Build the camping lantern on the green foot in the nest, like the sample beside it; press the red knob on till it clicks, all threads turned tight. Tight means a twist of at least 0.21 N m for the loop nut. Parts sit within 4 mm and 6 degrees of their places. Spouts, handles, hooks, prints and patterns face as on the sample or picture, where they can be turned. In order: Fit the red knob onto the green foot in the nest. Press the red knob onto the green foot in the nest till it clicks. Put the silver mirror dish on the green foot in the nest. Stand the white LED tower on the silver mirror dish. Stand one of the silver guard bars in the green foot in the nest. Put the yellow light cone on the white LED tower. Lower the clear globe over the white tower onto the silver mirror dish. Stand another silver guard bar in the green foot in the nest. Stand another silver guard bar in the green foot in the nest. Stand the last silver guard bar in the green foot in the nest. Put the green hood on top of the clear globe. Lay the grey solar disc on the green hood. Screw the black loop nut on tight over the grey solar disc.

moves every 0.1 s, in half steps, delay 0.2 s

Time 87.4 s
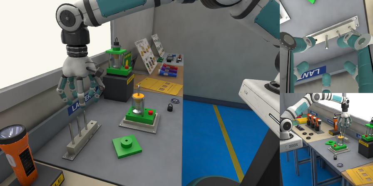C526 R455565367500600500400500500071t500456646i541486647m526535647r474535647l458487647e555478367

R502506500t500509500i490503500m494492500r506491500l510503500
R502506500t500511500i489504500m493491500r507491500l510503500
R502506500t500511500i489504500m493491500r507490500l511504500
R504506502t500511500i489504500m493490500r507490500l511504500
R502506502t500510500i494502500m493491500r504495500l511504500
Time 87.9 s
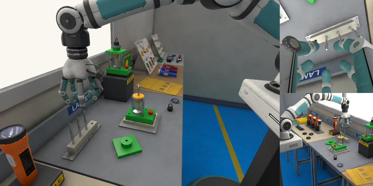C526 R455567367500600500400500500045t500470647i529491647m518525647r482525647l470490647e554479367

R502506502t500505500i494502499m497495499r504495499l506502499
R502506500t500501500r502497499
R502506500t500504498i491503497m496495497r505492497l507502497
R502506500t500501500i498500500m499500500r501499500l501500500
R502506502t500503499i497501499m498498499r502497499l503501499
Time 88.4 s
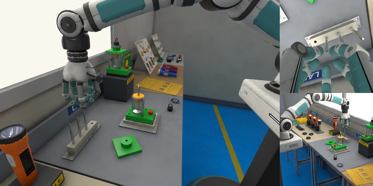C526 R455570367500600500400500500025t500479646i519494646m512517646r488516646l481494646e554480367

R504506502t500506497i492503496m495493496r505493496l508503496
R504508502t500499500i500500501m501501500r500501500l499500500
R502518500t500498502i504499502m502502502r498503502l496499502
R502530500
R502528500t500499501i503499501
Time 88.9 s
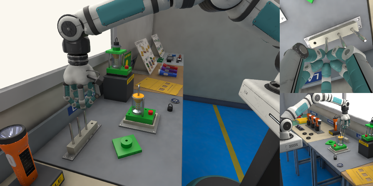C526 R455573367500600500400500500020t500481646i516495646m510515645r490514645l484495645e553481367

R502520502
R504510502
hold
hold
hold
